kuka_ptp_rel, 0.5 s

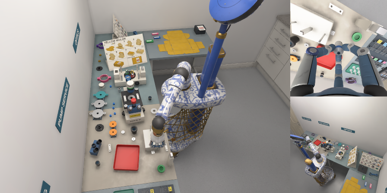R joints -66 52 -12 65 11 64 -30, 357 514 971, 0 0 -100, 11 99 0, 19, tips 0 -17 146, 15 9 146, -15 8 146. Torso joints 592. Base. Camera 510 1076 2093, -9 -66 -75, -99 13 0

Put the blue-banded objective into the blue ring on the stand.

PTP_REL {A1 7.89, A2 -21.59, A3 4.72, A4 27.21, A5 -6.16, A6 -6.58, A7 -32.84}
GRIP(3.6)
